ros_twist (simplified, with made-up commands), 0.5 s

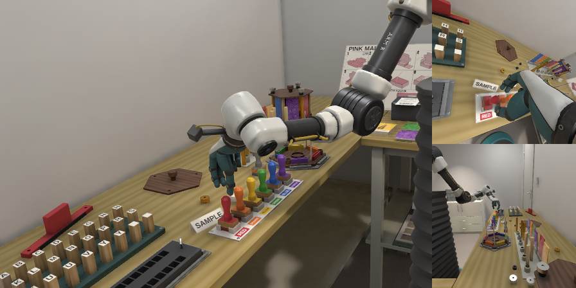R 441 -440 121, 1 0 -100, -32 -95 0, 41, tips 15 19 124, 24 75 126, 6 75 125, -10 40 66, -21 39 59. Base. Camera 1051 298 546, -60 -74 -32, -75 65 -10

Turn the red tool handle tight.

twist: {linear: {x: -0.018, y: 0.066, z: 0.116}, angular: {x: 0.00, y: 0.00, z: 0.67}}
gripper: {position: 0.060}
thumb: {thumb_x: 0.000, thumb_y: -0.008, thumb_z: 0.000}
index: {index_x: 0.000, index_y: 0.010, index_z: 0.000}
middle: {middle_x: 0.000, middle_y: 0.010, middle_z: 0.000}
ring: {ring_x: 0.000, ring_y: 0.000, ring_z: 0.000}
little: {little_x: 0.000, little_y: 0.000, little_z: 0.000}
cmd_vel: {linear: {x: 0.000, y: 0.000}, angular: {z: 0.000}}
